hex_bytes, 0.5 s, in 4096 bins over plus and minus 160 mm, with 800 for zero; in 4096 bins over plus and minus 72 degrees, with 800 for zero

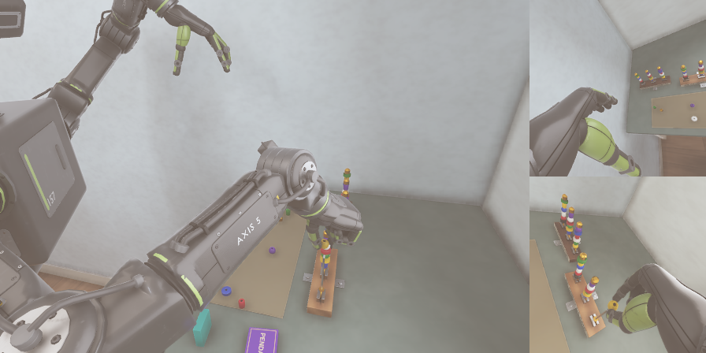R 99 375 444, -7 99 16, 92 0 40, 5, tips 16 33 125, 15 61 126, 7 44 70, -10 41 62, -22 39 56. L -153 105 758, 0 100 0, -97 0 -24, 96, tips 15 12 123, 21 -106 124, 4 -106 125, -13 -107 122, -28 -104 102. Base. Camera 544, -2 47 88, 100 4 0

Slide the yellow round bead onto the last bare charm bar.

7C181491F800800800FFF800800800800800800800800800800800800800800800800800800800800800000800800800800800800800800800800800800800800800800800800
